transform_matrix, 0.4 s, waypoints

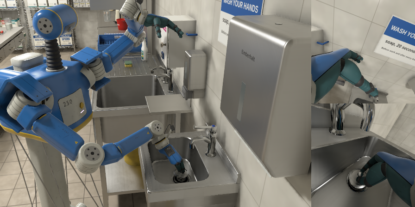R 623 94 897, 24 29 -93, 77 -63 0, 6, tips 15 32 124, 15 62 125, 7 45 63. L 488 264 1463, 72 -46 -51, -51 -86 5, 96, tips 15 12 123, 21 -106 124, 4 -106 125. Base. Camera 959 -894 1734, -38 82 -44, 91 42 0
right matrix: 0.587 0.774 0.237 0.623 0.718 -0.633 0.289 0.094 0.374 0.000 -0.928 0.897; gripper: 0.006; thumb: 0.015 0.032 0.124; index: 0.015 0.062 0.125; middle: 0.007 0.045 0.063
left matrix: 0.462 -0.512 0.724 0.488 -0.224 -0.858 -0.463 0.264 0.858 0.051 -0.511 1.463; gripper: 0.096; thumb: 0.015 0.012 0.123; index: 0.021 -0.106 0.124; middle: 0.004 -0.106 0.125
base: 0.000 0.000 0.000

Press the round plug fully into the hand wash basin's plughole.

right matrix: 0.586 0.775 0.237 0.624 0.719 -0.632 0.291 0.091 0.375 0.000 -0.927 0.895; gripper: 0.000; thumb: 0.017 0.047 0.119; index: 0.018 0.047 0.120; middle: 0.007 0.045 0.062
left matrix: 0.460 -0.512 0.725 0.488 -0.226 -0.857 -0.463 0.263 0.859 0.049 -0.510 1.463
